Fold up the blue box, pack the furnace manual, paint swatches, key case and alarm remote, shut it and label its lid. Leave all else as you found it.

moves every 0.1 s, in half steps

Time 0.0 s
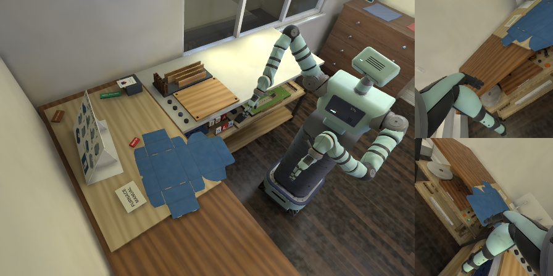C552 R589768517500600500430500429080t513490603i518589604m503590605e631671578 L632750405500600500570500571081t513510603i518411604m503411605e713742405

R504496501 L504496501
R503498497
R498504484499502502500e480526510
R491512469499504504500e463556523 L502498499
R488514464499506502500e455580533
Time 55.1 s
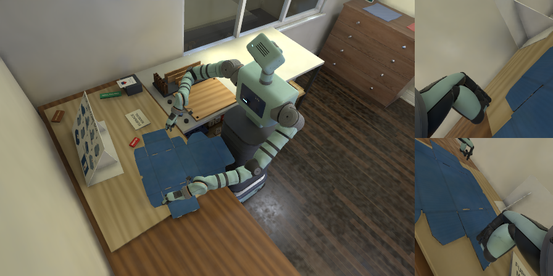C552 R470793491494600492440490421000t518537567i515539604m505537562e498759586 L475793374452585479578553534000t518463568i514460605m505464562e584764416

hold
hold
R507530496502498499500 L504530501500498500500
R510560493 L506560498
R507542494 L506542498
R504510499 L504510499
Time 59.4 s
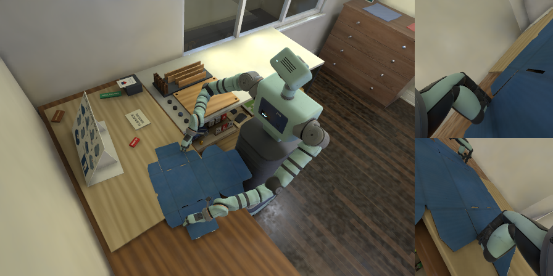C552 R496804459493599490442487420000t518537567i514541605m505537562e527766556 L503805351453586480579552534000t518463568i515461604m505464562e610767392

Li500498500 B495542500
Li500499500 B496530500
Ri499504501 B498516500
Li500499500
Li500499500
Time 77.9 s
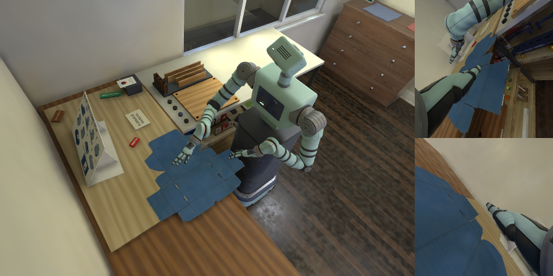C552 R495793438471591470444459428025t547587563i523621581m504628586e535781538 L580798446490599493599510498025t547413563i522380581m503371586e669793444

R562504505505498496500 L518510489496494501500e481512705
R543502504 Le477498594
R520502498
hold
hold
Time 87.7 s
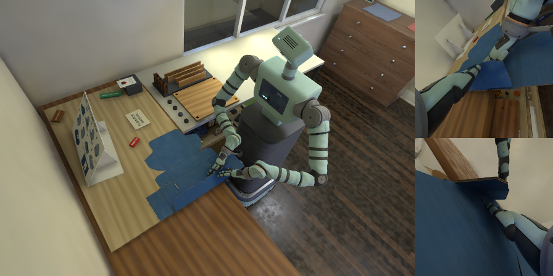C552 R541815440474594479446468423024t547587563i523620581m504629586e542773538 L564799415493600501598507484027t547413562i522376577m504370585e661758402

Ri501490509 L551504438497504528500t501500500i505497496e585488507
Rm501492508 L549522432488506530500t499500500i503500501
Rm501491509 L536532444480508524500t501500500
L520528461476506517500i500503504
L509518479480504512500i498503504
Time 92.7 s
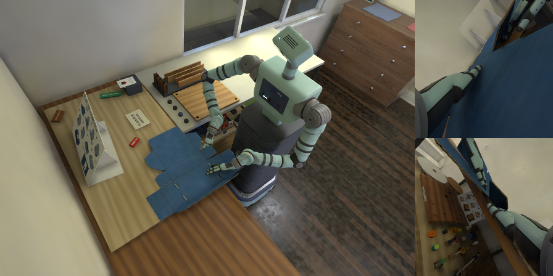C552 R524819477473592470470463412023t546587563i522620582m506626589e523756574 L546816433470594483590534526026t547413563i522378580m503370585e654784443

R481484499507490519500
R481484499509488516500m497503497 Lt500502503m501511511
R476482496508486514500 L503520497501502489500i504508508
R471480494507484510500i500500501m496506493 Lm501512511
R470476490507484509500i500501500m494508491 Li503508509
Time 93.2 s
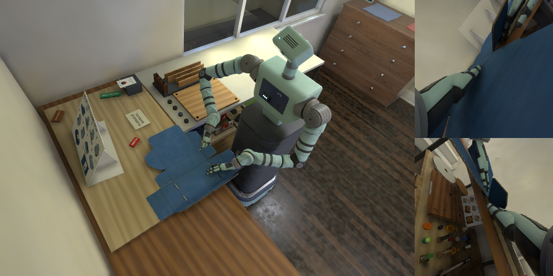C552 R520816478465589472487465407019t547587563i523620582m511619595e518750574 L546816433470594483590534526026t547413563i523379580m504370585e654784443

R471472487506484507500 Lt500501502
R475466486506486498500m489513487 Li503509509
R481462483507488490500i498501498m486516484 Lm501512512
R486462479506490484500i497501498m486515485 Lt500501501
R491462484505490482500i499501499m488512486 L507520502t501502501
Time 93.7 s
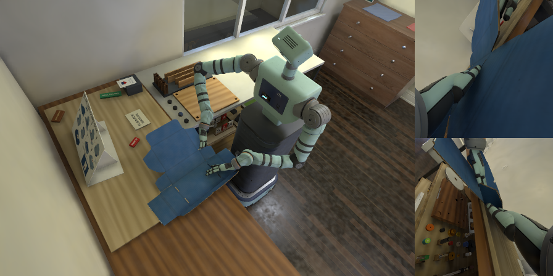C552 R515809474473593473502473404022t547587563i522619583m507624590e511737570 L545817432470594483590533527027t546413563i522378579m503370584e653784443

R500464485504494478500i499501499m488512485 Lt501502502m502514513
R508464485504500476500i500502498m488512484 Lt500502502i504510510
R515466485502504477500m489512483 Lt503502502
R517468485502506477500i502503496m491511483 Li504511511m504515514
R526472480506506477500m496506488e486464466 Lt504502501i504512511m504515514
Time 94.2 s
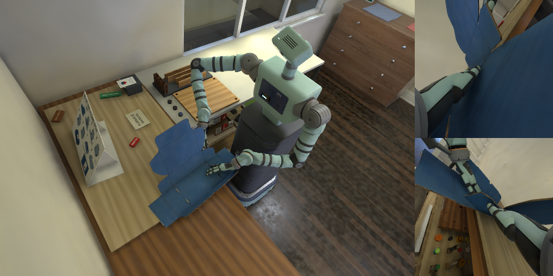C552 R518802471492597479496479402025t547587563i521616586m493635576e506725564 L545817432470594483590533527026t546413563i522378579m502370584e653784444

R532472472509506481500m500504492e486460452 Lt502502502
R537474462513502488500m502503495e490460434 Li504512512m505516515
R543478453517500495500i502508492m508497507e492458415 Lt503502501
R545492448520500498500i503508491m509495510 Li504512512m506516515
R542504451520500498500i502509491m508494510 Li505513512
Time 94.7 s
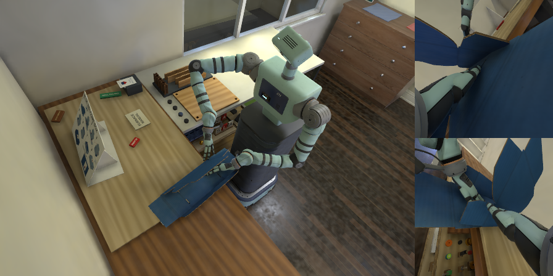C552 R528798461499600493493493400026t547587563i522619582m500633580e504715545 L545816432470594483590533528027t546413563i522378580m502370584e653784444

R506502492504500499500i501508491 Lt502501501m506517515
R466498547482498501500i502505494m502497504 Lt504501500i504513512
R447508569472496512500i502503496m501498503 Li503513512
R446528565475494522500i501502497 Lt501500500i502514512m504518515
R459534545482492526500i501500500 Lt498500501
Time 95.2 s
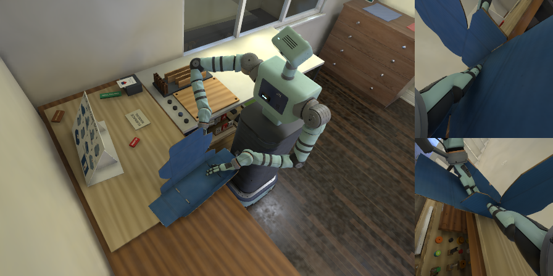C552 R518801470492597479496479402028t547587563i524626574m503630585e505723561 L545816432470594483590534527027t549414563i523379580m503370585e653784444

R474528526489492528500i499497505m500501499 Li503514513m505518515
R487516512495496520500 Li503514513
Ri499497504 Lt498499500m506518516
Ri500498502
R502498499i500499502 Lt498499500
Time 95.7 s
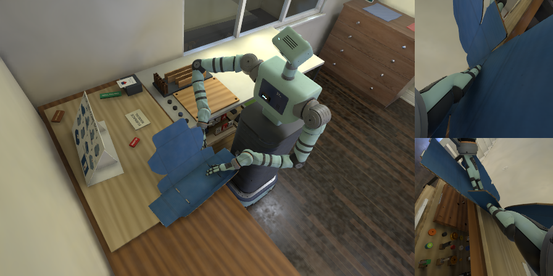C552 R514805473480594474503474403026t547587563i522622580m503630584e507730567 L545816432470594483590534527026t547413563i523379580m503370585e653784444

Ri500499502 Li502515513
Lm506519516
R502498501i500499501 L507518504t500500499i502515514
R515500510502508493500 L505494496501512487500t501500500
R529504523508518485500e500496500 L501462489502520485500t501500500m507519516
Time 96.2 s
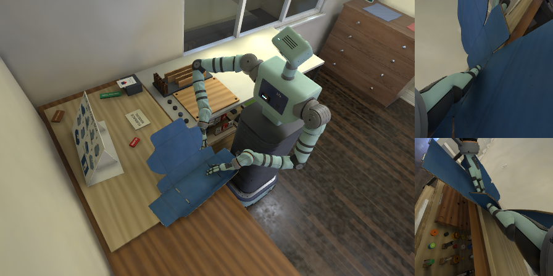C552 R516806475482596476498475403025t547587563i522619584m503630584e508730568 L545814431471594484592532523020t547413563i524384587m505376591e653784441

R537506529512522482500i500499500 L498440486502526485500i501513511
R540504530513524480500 L497428482501526489500i500506504m503510507
R540504530513524480500i500502497 L495424481500526492500i498492494m497492494
R540506530512524482500 L495424481500524494500i498488490m495484487
R527504521509516487500 L496446487503516495500i498490491m495485487
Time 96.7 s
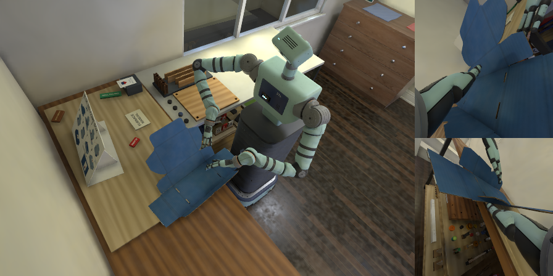C552 R527808483496599490473489404024t547587563i522617585m503630584e508731570 L544795427476596490597525503020t547413563i523384587m506377592e648776423

Li499495495m497491491
Li500496495
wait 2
Li500497497
R502498501 L502498499
R504498501 L504498499
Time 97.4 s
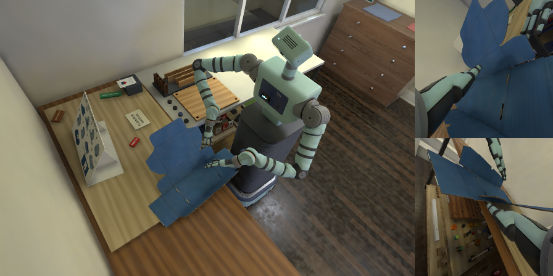C552 R527808484497600491472490404024t547587563i522618585m503630584e508731570 L543794426476597491597524501024t547413563i522381584m504372586e647774420

hold
Li500498498
hold
hold
Lt501500500
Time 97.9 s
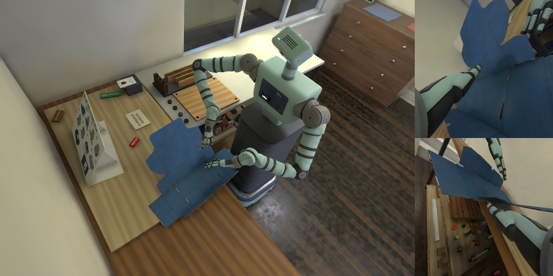C552 R527808484497600491472490404024t547587563i522618585m503630584e508731570 L544794426476597491597524501025t547413563i522379581m504372586e648774420

Lt513512507i499506507m500503504
Lt519535522i498514514m500512511
Lt505560535i496523518m500526516
Lt472576536i497523516m500530515
Lt454566522i498515509m500526508
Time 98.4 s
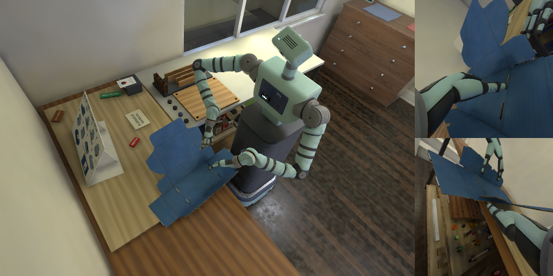C552 R527808484497600491472490404024t547587563i522618585m503630584e508731570 L544794426476597491597524501065t548479602i519402600m504400603e648774420

Lt458543506i499511505
Lt478522498i499507503
Lt492510498
Lt497504499
Lt496501499
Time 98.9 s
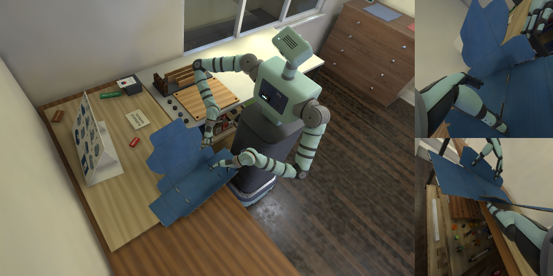C552 R527808484497600491472490404024t547587563i522618585m503630584e508731570 L544794426476597491597524501081t516511603i518411604m504410605e648774420

L500494494500506500500t496496501i500504501m500505500
L498488478499516496500t497490501i500510501m500511500
L493482462500524494500t499487501i500512500m500513500
L492478459503528495500i500512500m500513501
L494476458503528495500t500491500i500511500m500513500
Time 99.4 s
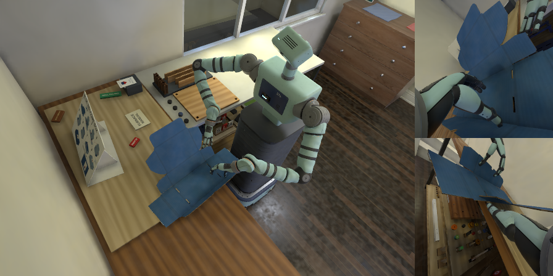C552 R527808484497600491472490404024t547587563i522618585m503630584e508731570 L542791419479598495597520485063t513499606i518424605m504423605e646765409

L494476458501528496500i500506500m500511500
L494476458501528496500t500497498i500505500m500505500
L492476459502528493500t500493499i500504500m500503500
L492476459502528493500t500495500i500504500
L493476460501526496500t500495500
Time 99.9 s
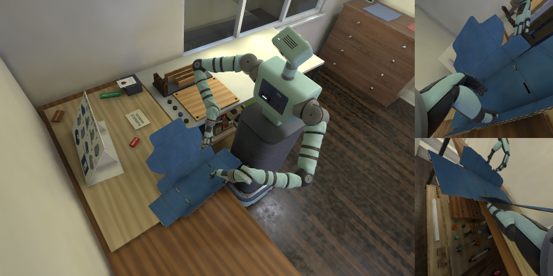C552 R527808484497600491472490404024t547587563i522618585m503630584e508731570 L540785406484599502589515458043t513489604i518434605m504434605e640752398

L493478460501526496500t500495500i500504500m500502500
L493478460500528494500t500499500i500501500m500501500
L493480460500528494500t500499500
L493484460500528494500i500499500
L493498467501524496500i500499500
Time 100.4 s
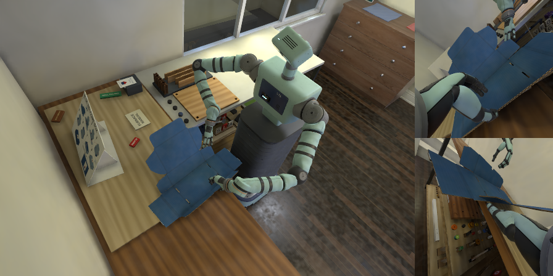C552 R527808484497600491472490404024t547587563i522618585m503630584e508731570 L538781395490599507576512436040t513487604i518435605m504435605e629744396

L494528479501518496500
L497544488499510498500t500496500i500505500m500504500
L499534496t500490500i500510500m500510500
L501520502t500488500i500512500m500512500
L501516504t500498500i500502500m500501500
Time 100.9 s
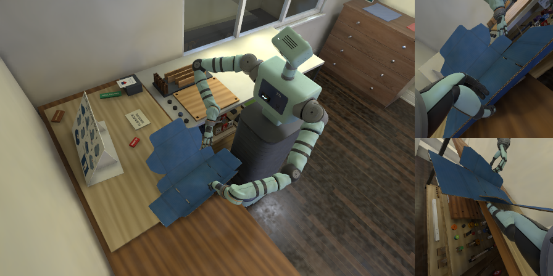C552 R527808484497600491472490404024t547587563i522618585m503630584e508731570 L537790393492599508571511431021t513478604i518445605m504445605e622744399

L501516504t501486496i500509497m500505498
L501516502t500498500i500502500m499503500
L501512502t500498500
L501504502t500495499i500503499m500502499
Lt500502501i500500501m500501500
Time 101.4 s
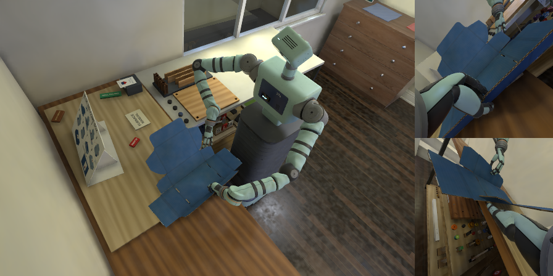C552 R527808484497600491472490404024t547587563i522618585m503630584e508731570 L536794393492599507571511431010t513471603i518449604m503448604e621746401

Lt500497499i500503499m500502499
Lt501488496i500509497m500505499
Lt500499501i500503500m500502501
Lt499501502i500501501m500503501
Lt499507502i500495501m500503501
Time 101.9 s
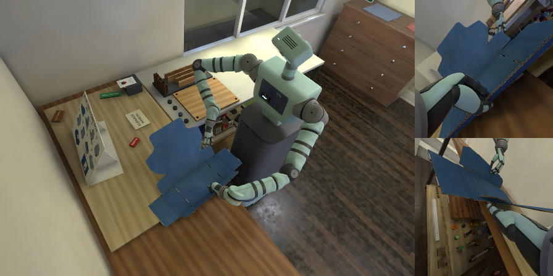C552 R527808484497600491472490404024t547587563i522618585m503630584e508731570 L536794393492599507571511431006t513470604i518452605m503451605e621746401

Lm500505500
Lt500504500m500505500
Lt500498499i500499500
Lt502481494i499510497m501505497
Lt504468485i499520492m501509494
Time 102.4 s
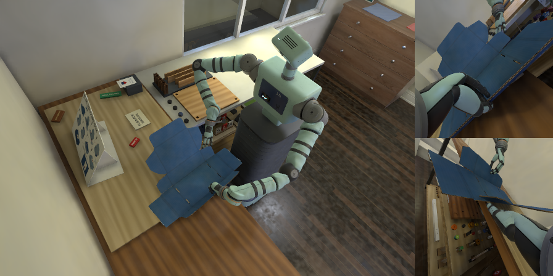C552 R527808484497600491472490404024t547587563i522618585m503630584e508731570 L536794393492599507571511431003t513469603i517453603m504454606e621746401

Lt506463478i499524488m501513491
L502500501499502498500t505468480i499517490m501517489
L501502504i498517490
L497504505
L495506505
